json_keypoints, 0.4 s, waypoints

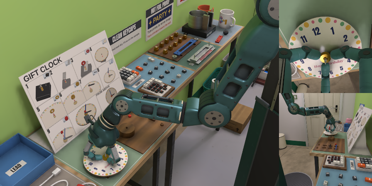R 431 -244 17, 0 0 -100, -96 27 0, 24, tips 0 -20 136, 18 10 137, -17 10 136. Base. Camera 674 491 852, -36 -72 -59, -89 45 0
{"arm": {"points": [431.1, -244.9, 137.4, 451.9, -250.4, 17.4, 410.0, -238.4, 17.5], "thumb": [0.0, -20.0, 135.7], "index": [17.6, 10.2, 136.5], "middle": [-17.3, 10.0, 136.1]}, "base": [0.0, 0.0, 0.000]}

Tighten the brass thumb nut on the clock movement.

{"arm": {"points": [431.9, -245.8, 139.0, 450.6, -233.8, 19.0, 413.5, -258.1, 19.0], "thumb": [0.0, -20.9, 136.7], "index": [17.1, 9.7, 136.4], "middle": [-17.9, 10.0, 136.1]}}
